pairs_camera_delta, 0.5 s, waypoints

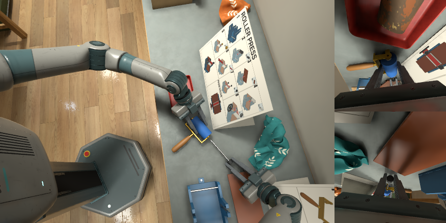R 273 222 825, -41 -33 85, -78 62 -13, 24. L 146 69 864, 44 68 58, 78 -62 13, 47. Base. Camera 890, -5 -27 -96

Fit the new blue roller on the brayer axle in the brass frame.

R: position x=-1 y=-2 z=+0 rotation rx=+0.0 ry=+0.1 rz=+0.0 grip=-24 | L: position x=+0 y=+1 z=+4 rotation rx=-0.6 ry=+0.2 rz=-0.1 grip=-10 | base forward=+0 left=-1 turn_left=+0.0
